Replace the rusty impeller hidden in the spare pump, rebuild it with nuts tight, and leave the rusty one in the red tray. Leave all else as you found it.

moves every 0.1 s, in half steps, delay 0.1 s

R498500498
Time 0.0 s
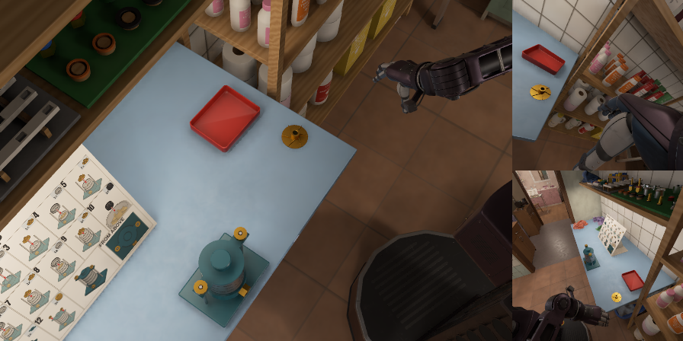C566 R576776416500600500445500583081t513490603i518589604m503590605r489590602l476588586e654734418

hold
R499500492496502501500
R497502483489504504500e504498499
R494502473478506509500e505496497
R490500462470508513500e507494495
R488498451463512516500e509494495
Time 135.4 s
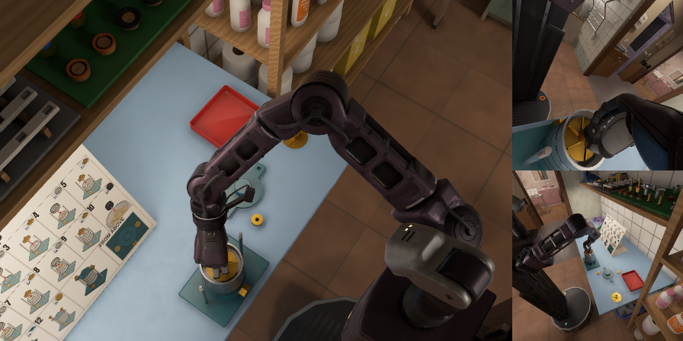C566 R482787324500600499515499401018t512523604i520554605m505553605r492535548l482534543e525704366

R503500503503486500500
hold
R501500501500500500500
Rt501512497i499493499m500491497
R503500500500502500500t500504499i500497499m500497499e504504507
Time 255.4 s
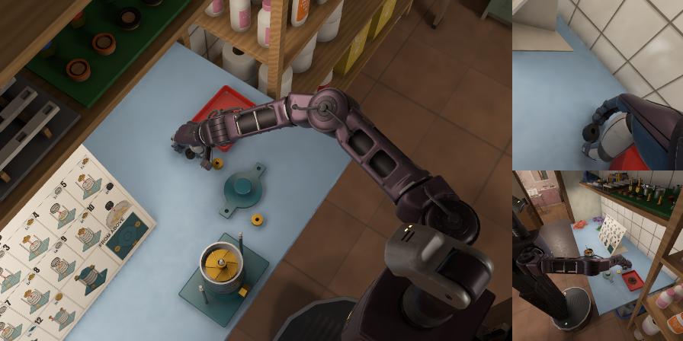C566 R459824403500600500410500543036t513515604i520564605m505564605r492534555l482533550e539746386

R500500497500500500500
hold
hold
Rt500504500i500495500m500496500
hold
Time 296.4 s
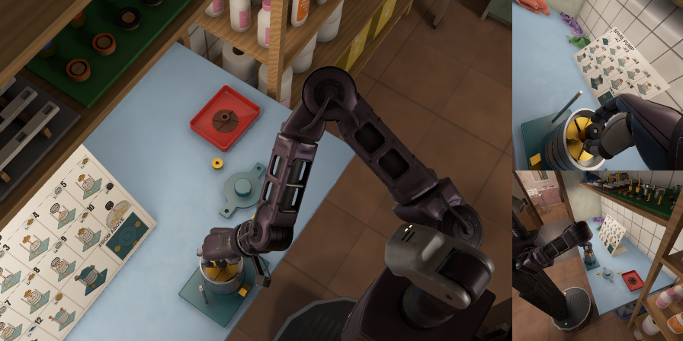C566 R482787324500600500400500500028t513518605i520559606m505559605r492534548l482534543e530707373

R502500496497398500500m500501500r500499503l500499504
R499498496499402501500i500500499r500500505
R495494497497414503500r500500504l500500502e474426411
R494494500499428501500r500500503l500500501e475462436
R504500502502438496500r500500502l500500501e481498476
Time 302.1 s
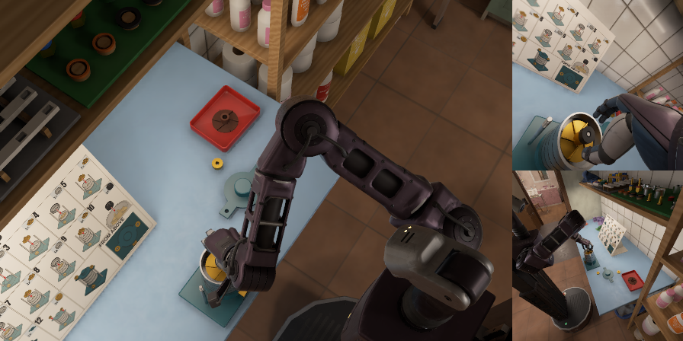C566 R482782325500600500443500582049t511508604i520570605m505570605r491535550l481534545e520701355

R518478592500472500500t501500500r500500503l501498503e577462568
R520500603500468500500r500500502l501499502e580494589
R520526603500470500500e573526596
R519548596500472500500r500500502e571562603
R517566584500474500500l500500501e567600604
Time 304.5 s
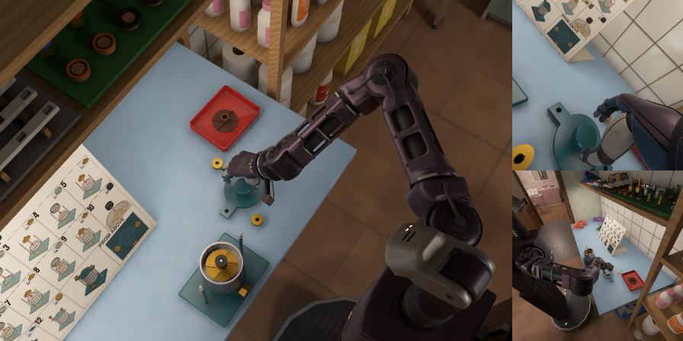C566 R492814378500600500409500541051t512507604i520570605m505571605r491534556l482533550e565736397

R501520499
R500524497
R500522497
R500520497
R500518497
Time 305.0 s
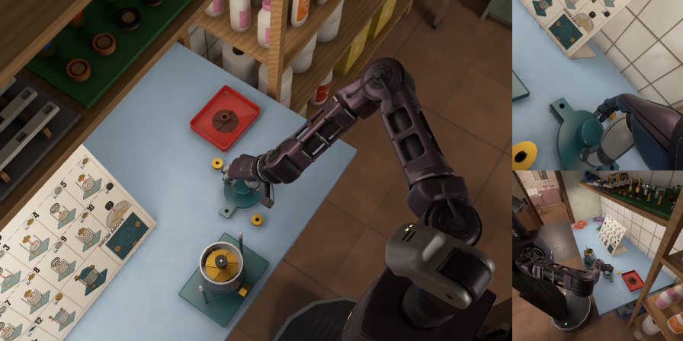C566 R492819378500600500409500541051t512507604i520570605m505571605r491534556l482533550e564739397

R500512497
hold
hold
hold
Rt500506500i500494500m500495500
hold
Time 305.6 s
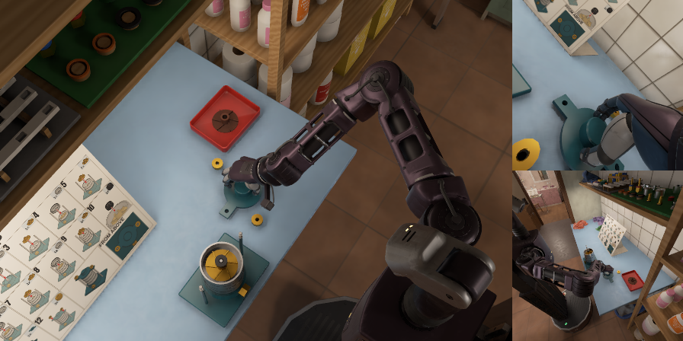C566 R492821378500600500409500541051t512507604i520570605m505571605r491534556l482533550e564741397

Rt500506500m500495500
Rt500505500i500495500m500495500
Rt500499500m500495500
Ri500496500m500495500
Rt500501500i499500500m500499500
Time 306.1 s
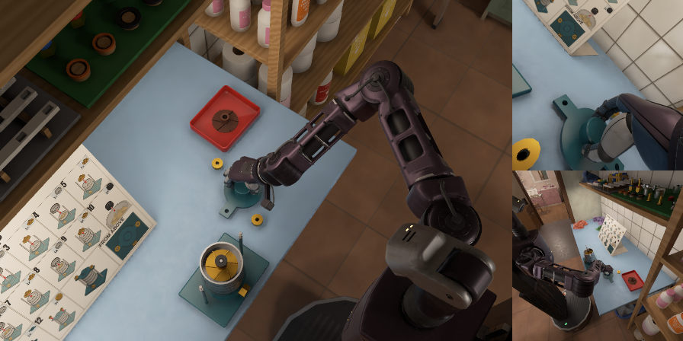C566 R492821378500600500409500541039t512512604i521563605m505564605r491534556l482533550e564741397

Rt501513498i499495499m500495498r500500499l500500499
Rt502525495i498490498m500490497r500500497l500500498
Rt503530492i498485497m500486495l501500498
Rl501500498
Rt503529491i498484496m500485495r500500498l501501498
Rr500500498
Rr500500498l500500498
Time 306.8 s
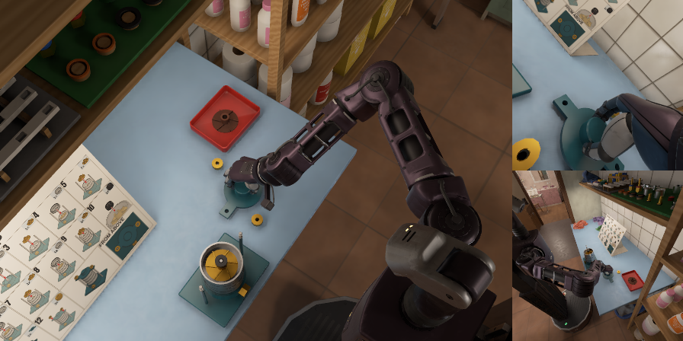C566 R492821378500600500409500540034t512515604i520561605m505562605r491534552l482534547e564741397

hold
R499494499r500500498l500500498
R500478497
R499456493e506470503
R497430479r500501498l500501498e501454504
R495410464e499446499
R491402454e490440495
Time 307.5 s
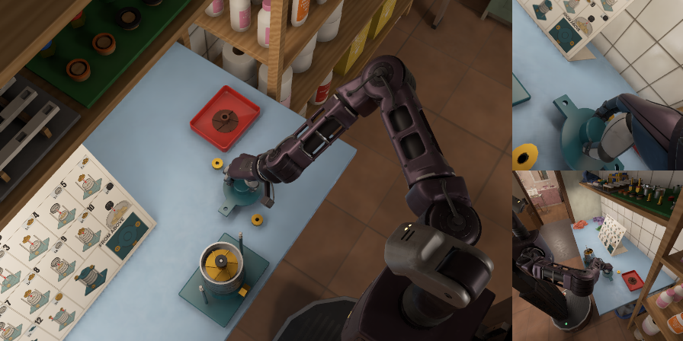C566 R492814377500600500409500541034t512515604i520561605m505562605r492534549l482534544e564736397

R491402449e488442492
R490400447r500501499e485440489
R490402444e482440486
R490404441e478438482
R489410434e470438476
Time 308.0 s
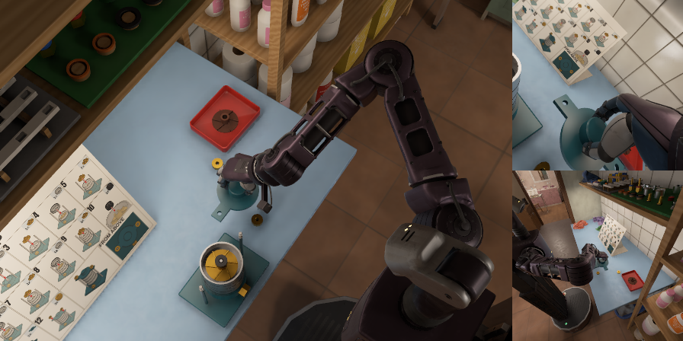C566 R490790365500600500409500541034t512515604i520561605m505562605r492535547l482535543e561722395

R487426423e455444468
R484444410e438454461
R483468400e424452445
R481484396e416440425
R481492396e419442416
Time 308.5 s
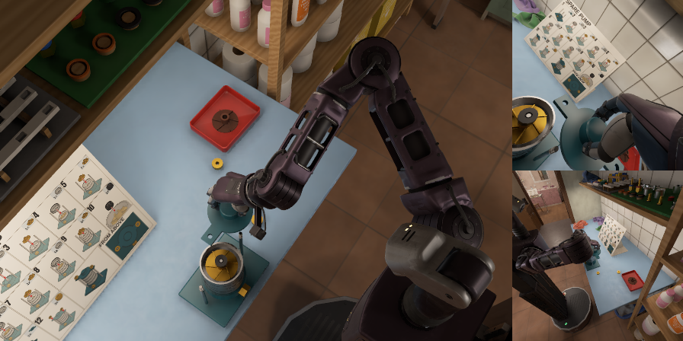C566 R486774345500600500409500541034t512515604i520561605m505562605r492536547l482535543e548708386

R482496406e431454417
R490506429e448468431
R494512454e464486451
R498508477e481498476
R500502492
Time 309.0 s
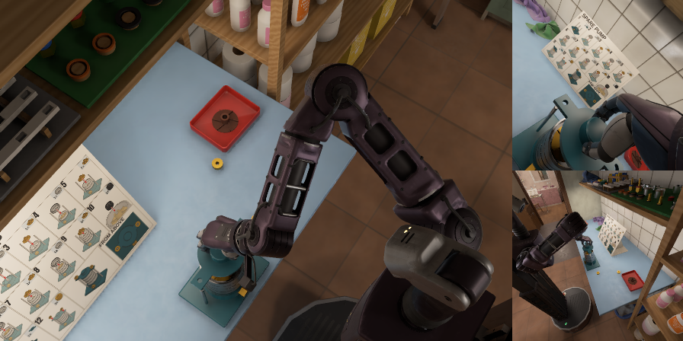C566 R482775325500600500409500541034t513515604i520561605m505562605r492536547l482535543e531698368

Rt501529491i499484496
hold
hold
hold
hold
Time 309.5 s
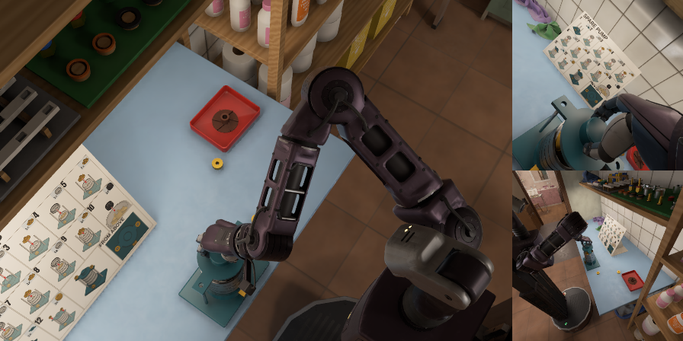C566 R482776324500600500409500541034t511515604i522561605m506562605r492536547l482535543e530698367

Rt504529491i497486496m499485495
R503496497
hold
hold
hold
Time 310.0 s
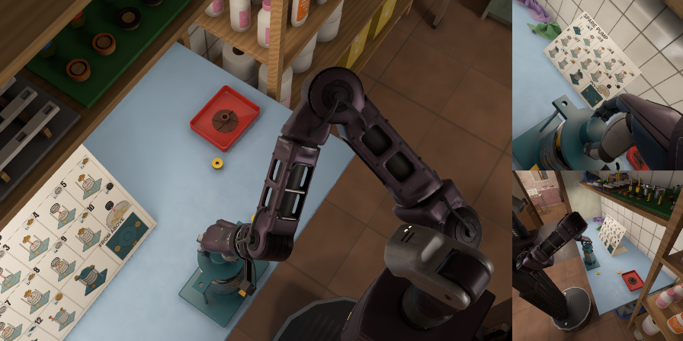C566 R482776324500600500409500540034t511515604i521561605m505562605r492536547l482535543e530698367

R500498497500502500500
R500502497499504501500
R500506497499504501500
R500508497t505529491i498485496
R500508497
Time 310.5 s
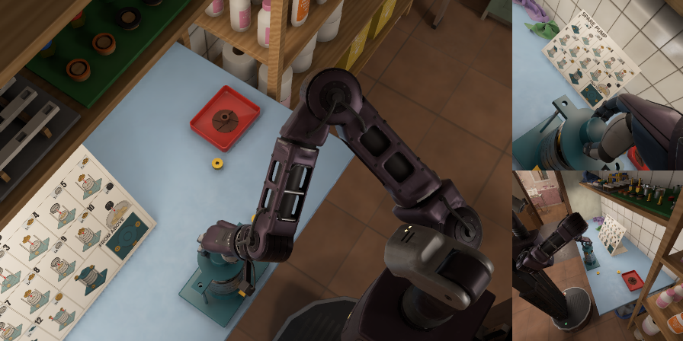C566 R482777324500600499409500542034t511515604i521561605m505562605r492536547l482535543e530699367

R500506497
R502506496
R502506496
R503508497
R501510499
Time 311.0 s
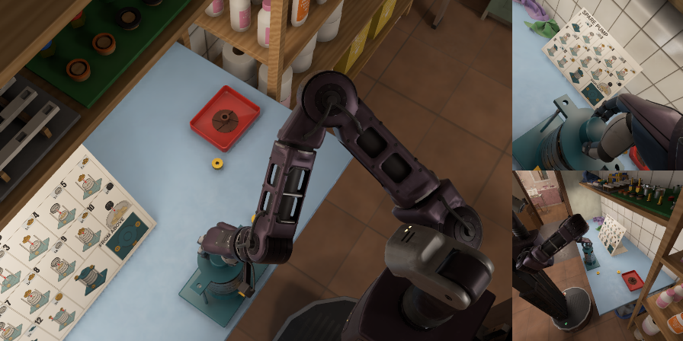C566 R482780324499600499409500543034t513515604i521561605m505562605r492536547l482535543e528701367

R500496497
hold
hold
hold
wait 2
R501484499
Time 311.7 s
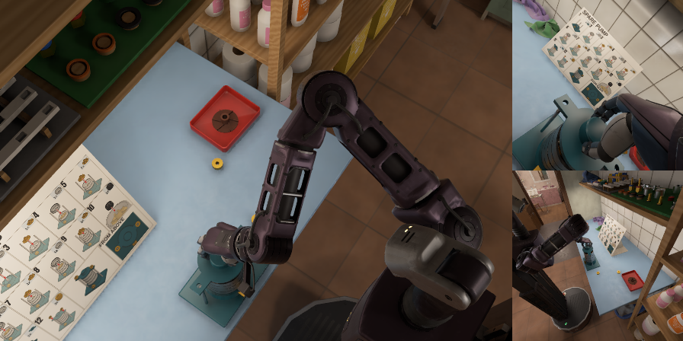C566 R482779324500600499409500543034t513515604i521561605m504562605r492536547l482535543e528701367

R501474499t502530491i497485496
R500476497
hold
hold
hold
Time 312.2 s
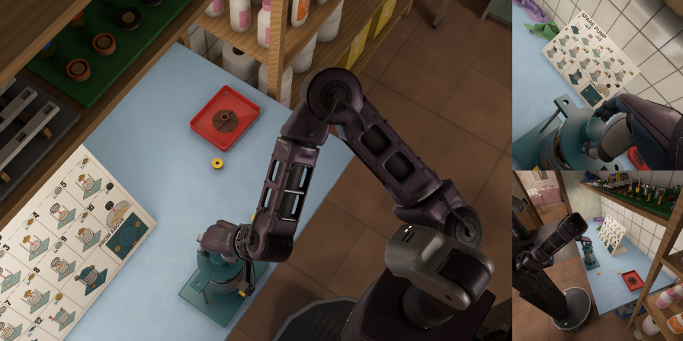C566 R482776324500600499409500542034t513515604i521561605m504562605r492536547l482535543e530699367

hold
R503500497
R503506497
R501508499
R501508499
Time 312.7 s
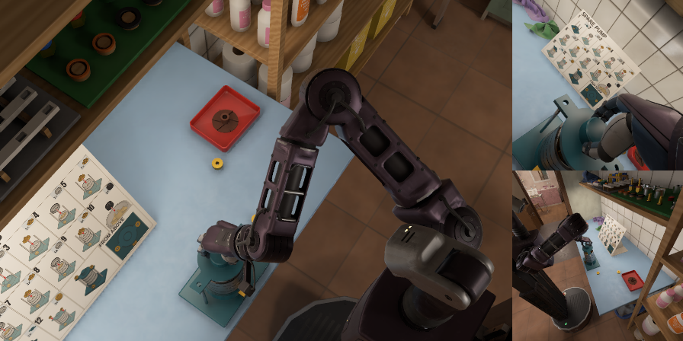C566 R482777324500600499409500542034t513515604i521561605m504562605r492536547l482535543e529700368

R501508499
R502508496
R500506497t501530491m501486496
R500506497
R500510497
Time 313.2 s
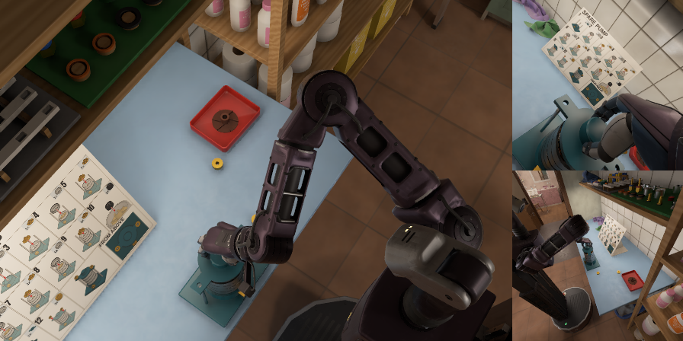C566 R482780324499600499410500543034t512515604i521561605m505562605r492536547l482535543e528702368

R500496497
hold
hold
hold
hold
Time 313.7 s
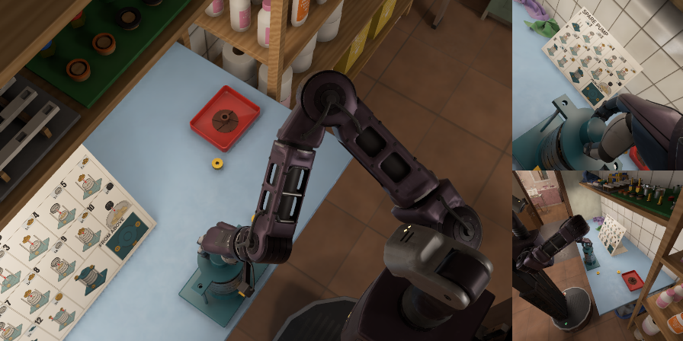C566 R482780324500600499410500543034t511515604i521561605m506563606r492536547l482535543e528702368

hold
R500482497
R500472497t505529491m499485495
R503476497
R503488497
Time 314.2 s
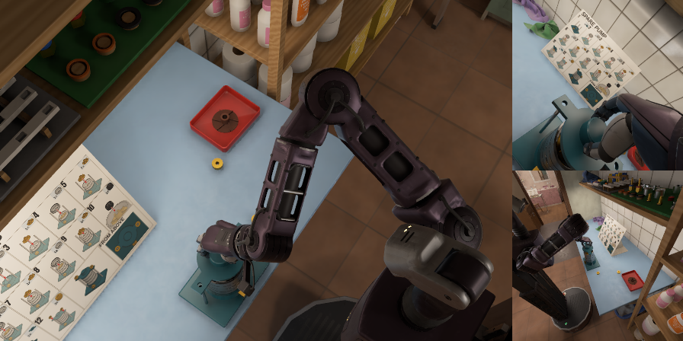C566 R482777324500600499410500543034t511515604i521561605m505562606r492536547l482535543e529700368

hold
hold
hold
R500498497
R500502497
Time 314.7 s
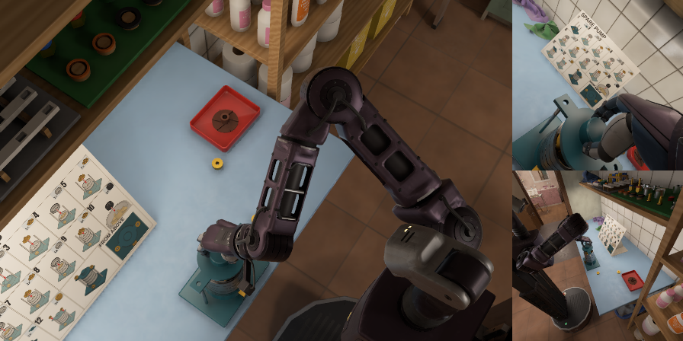C566 R482776324500600499409500542034t512515604i521561605m504562606r492536547l482535543e530700368

R500506497
R500508497
R502508496
R503508497
R503506497
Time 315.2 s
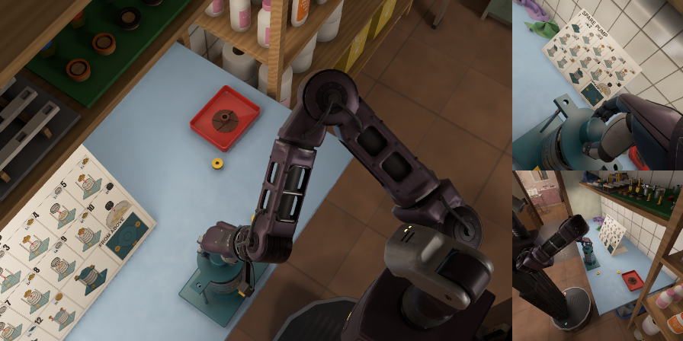C566 R482779324500600499409500542034t512515604i521561605m504562606r492536547l482535543e529701368

R501506499
R501508499
R500496497
hold
hold
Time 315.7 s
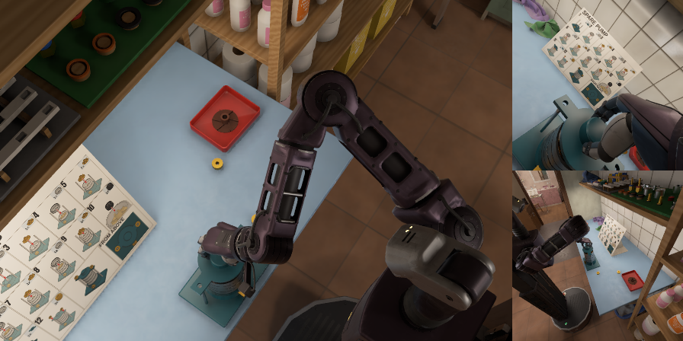C566 R482779324500600499409500542034t512515604i521561605m504562606r492536547l482535543e528702368

hold
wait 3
R501496499
R500494500497496500500
R500496500497494500500
R501500499
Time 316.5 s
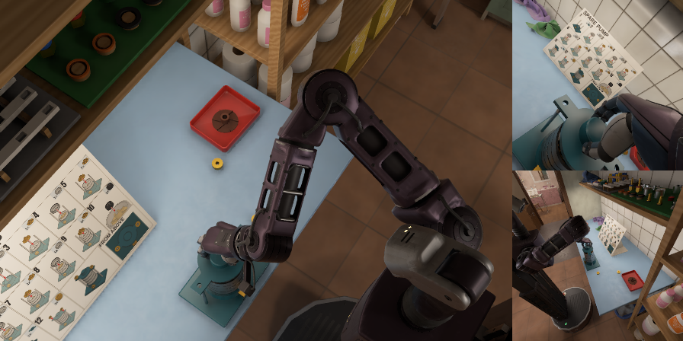C566 R482779324500600498409501541034t513515604i521561605m504562606r492536547l482535543e529702369

R502506496
R502508496
R500508497
R500508497
R500508497t502530491i497484496m501486495
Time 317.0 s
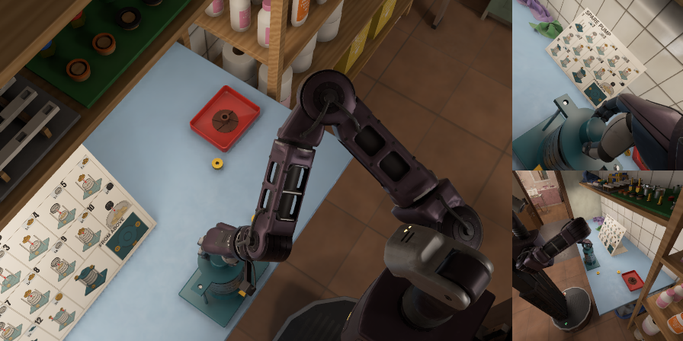C566 R482782324500600498408501540034t513515604i521561605m504562606r492536547l482535543e528704370

R501508499
R501508499
R502508496
R502508496
R500508497
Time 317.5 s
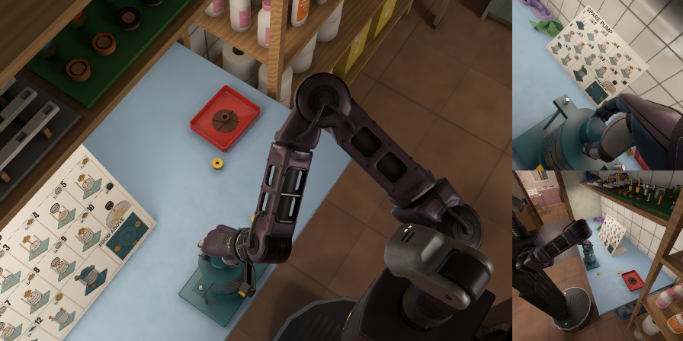C566 R482785324500600497408501540034t512515604i520561605m505562606r492536547l482535543e527707370

R501504499
hold
hold
R500496497500500500500
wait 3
R501500499t502525493i498488496m500489496
R501504499t501510499i499495499m500496499
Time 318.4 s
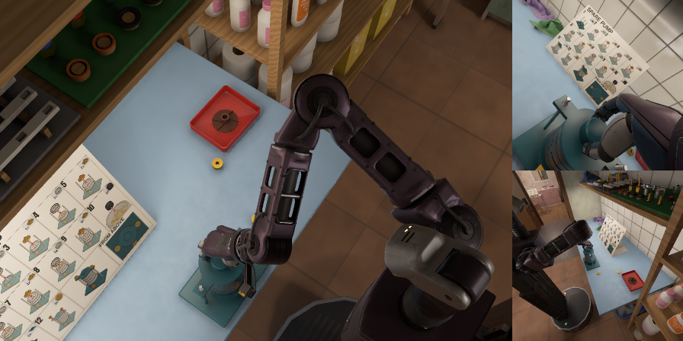C566 R482785324499600498408500540034t512515604i520561605m505562606r492536547l482535543e527708370

Rt500499500i500501500m500501500
R501498499t500497500i500503500m500503500
R501482499t500495500i500505500m500505500
R504464504t500495500i499507500m500506500r500498502l500498502
R516456523500494500500t501497500i500505500m500504500r500499505l500499504
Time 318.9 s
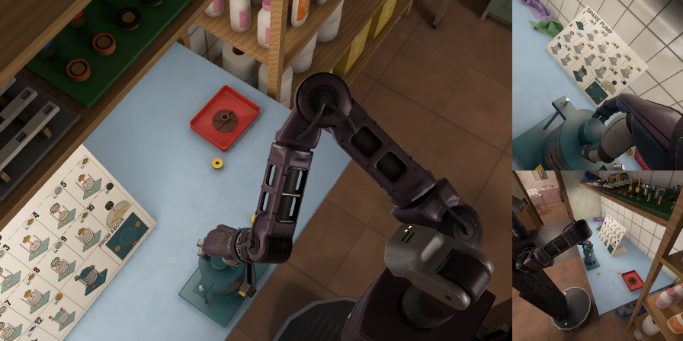C566 R482783324500600498408501540043t512511605i520565605m505566606r492536547l482535543e527707370

R530460548501490499500t501500500i500502500m500501500r500499505
R541478573501486499500r500500503l501500502e587482561
R547502585503484500500t500502500r500500502l500500501e594502566
R545530580503484500500r500500502l500500501e586528565
R540552572501488499500l500500501e571548558
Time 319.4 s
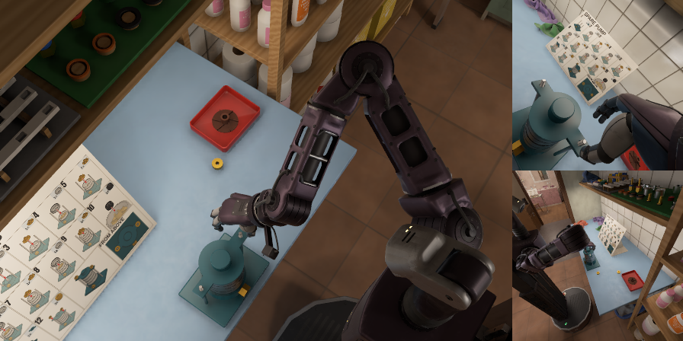C566 R491778340500600499405500530046t513510605i520569605m505568606r492534553l482533547e545702382

R530574554501490499500r500500502l500500501
R522588539l500500501e529590541
R520596531501494501500l500500501e532610539
R518596529501494501500r500500501l500500501e535604530
R517594528500494500500l501499502e537598520
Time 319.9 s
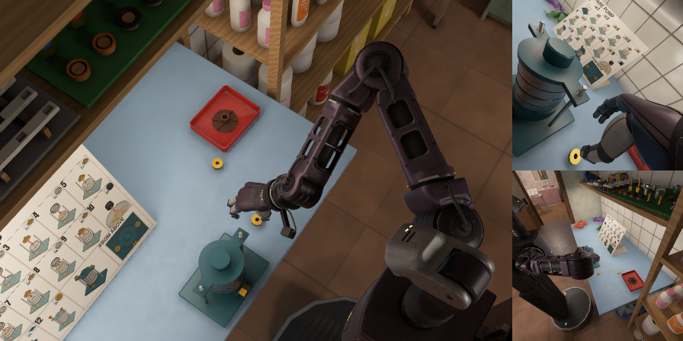C566 R498799352500600499403500523045t513510605i520569605m505568606r492534555l482533548e557721394

R514586525501496499500l501500501
R512568519e528564507
R509550513501498501500e520540504
R505526506e513520502
Rl500500501
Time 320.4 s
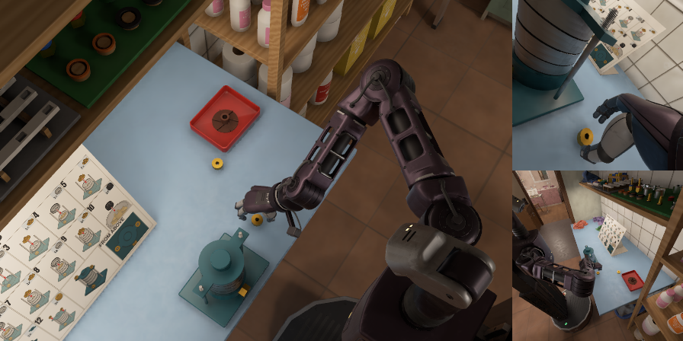C566 R501817358500600500402500519045t513510605i520569605m505568606r492534556l482533549e564740397

R500498500500500500500
hold
R500500497
R500508497t500504500i500498500m500498499
R500520500t501513498i499493499m500493498r500500498l500500498
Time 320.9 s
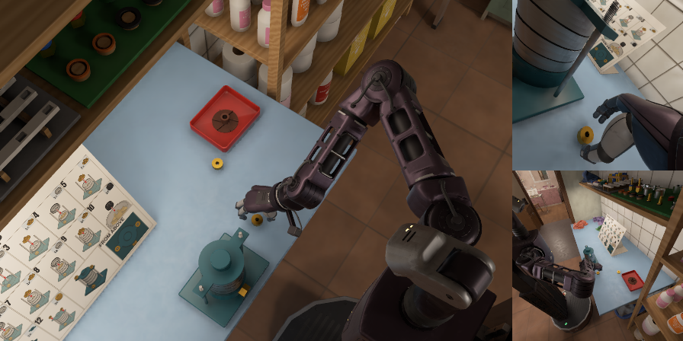C566 R501818358500600500402500519045t513511605i520569605m505568606r492534556l482533550e565741397

R499528501t500505500i500497500m500497500r500500499l500500499
R499530501t501515497i499492499m500492499r500500498l500500498
R500524497t499495501i500501501m500501501r500500501l500500501
R500512497i500502500
hold
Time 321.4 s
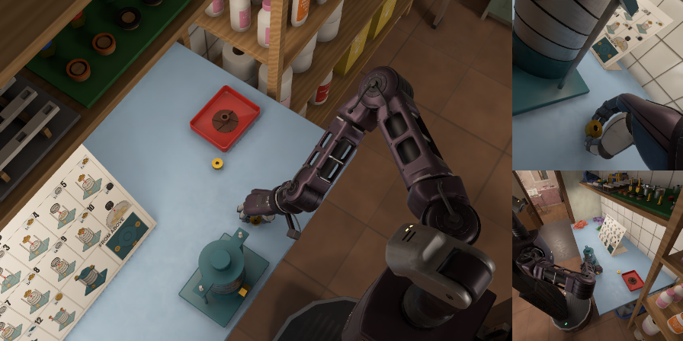C566 R501824359500600500402500519029t513520604i519563605m505562605r492534555l482533549e564745397

Rt500496500
hold
Rt500506500i500496500m500495500
Rt500506500
Ri500496500m500495500
Rt500504500i500496500m500495500
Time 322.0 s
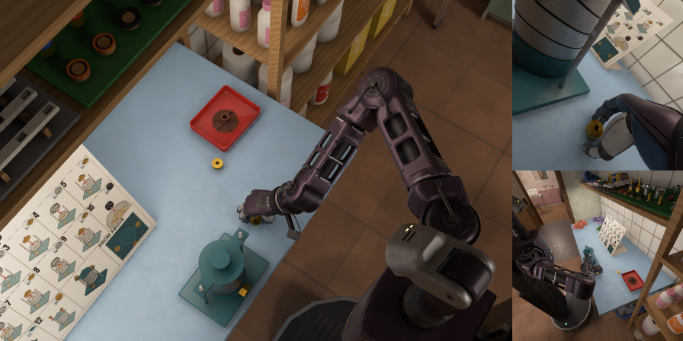C566 R501824359500600500402500519031t512518605i520562605m505561605r492534555l482533550e564746397

Rt500504500i500496500m500495500
Rt500504500i500496500m500495500
Rt500499500i500496500m500500499
Rt500502499i501500500m500498499
Rt501507498i500499499m500496498r500500499l500500499
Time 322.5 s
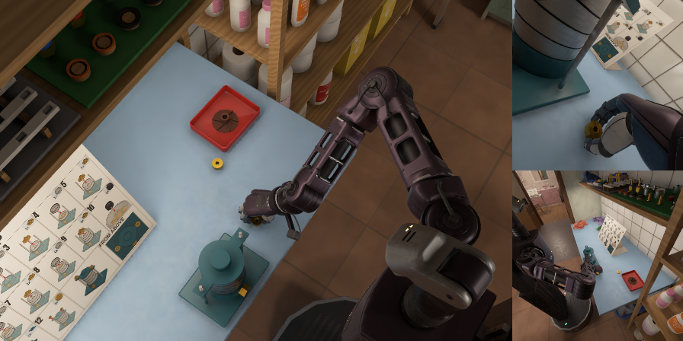C566 R501824359500600500402500519024t512521605i520558605m505557606r492534555l482533550e564746397

Rt501511498i499498500m500495499r500500497l500500498
Rt501508498i499498499m500496499l501500498
Rt500508498i499496499l501500498
Rr500500498l501500498
Rr500500498
